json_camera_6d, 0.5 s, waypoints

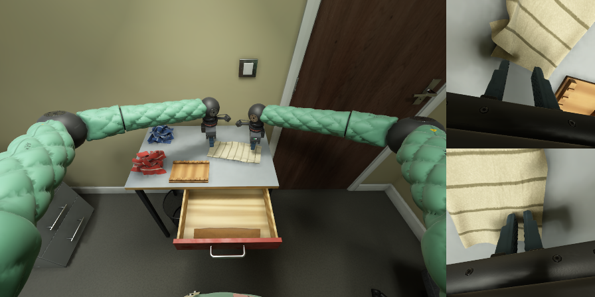R 156 -12 965, 0 69 72, 8 -72 69, 10. L -59 -34 944, 0 69 73, 7 72 -69, 34. Base. Head 0 46. Camera 1516, 0 -69 -73
{"right": {"position": [0.156, -0.012, 0.965], "rotation": [-0.997, -0.055, 0.058, 0.080, -0.720, 0.689], "gripper": 0.010}, "left": {"position": [-0.059, -0.034, 0.944], "rotation": [0.998, -0.049, 0.049, 0.069, 0.724, -0.686], "gripper": 0.034}, "base": [0.000, 0.000, 0.000], "head": [0.000, 0.800]}

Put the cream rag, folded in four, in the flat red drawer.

{"right": {"position": [0.148, -0.033, 0.952], "rotation": [-0.984, 0.124, -0.127, -0.177, -0.706, 0.685], "gripper": 0.027}, "left": {"position": [-0.043, -0.027, 0.931], "rotation": [0.945, -0.248, 0.213, 0.327, 0.689, -0.647], "gripper": 0.037}, "base": [0.000, 0.000, 0.000], "head": [0.012, 0.793]}
